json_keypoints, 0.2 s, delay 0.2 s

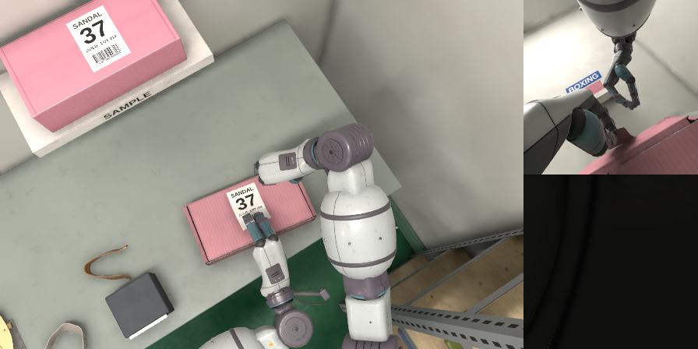R 598 -531 171, 11 0 -99, 43 90 4, 0, tips 21 49 153, 30 64 154, 6 63 154. L 533 -442 127, 85 -7 -53, -53 5 -85, 0, tips 22 -53 151, 31 -67 153, 6 -69 153. Base. Camera 392 -375 1245, 21 -12 -97, -49 -87 0
{"right": {"points": [585.0, -530.5, 290.5, 594.0, -540.1, 170.8, 602.5, -522.0, 171.7], "thumb": [20.8, 49.3, 152.8], "index": [29.9, 64.2, 154.3], "middle": [5.8, 62.7, 153.7]}, "left": {"points": [431.2, -432.8, 190.5, 527.5, -441.1, 118.7, 538.0, -442.1, 135.7], "thumb": [22.4, -53.3, 151.1], "index": [30.7, -66.8, 153.5], "middle": [5.6, -69.1, 152.6]}, "base": [0.0, 0.0, 0.000]}

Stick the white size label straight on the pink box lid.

{"right": {"points": [596.5, -474.7, 262.4, 604.0, -483.8, 142.6, 614.7, -467.0, 143.6], "thumb": [21.5, 50.3, 152.1], "index": [30.2, 62.7, 154.4], "middle": [5.9, 62.5, 153.4]}, "left": {"points": [430.8, -435.0, 190.5, 527.2, -442.5, 118.7, 537.7, -443.4, 135.7], "thumb": [28.5, -79.4, 138.2], "index": [28.4, -46.2, 143.8], "middle": [6.6, -60.2, 147.9]}}
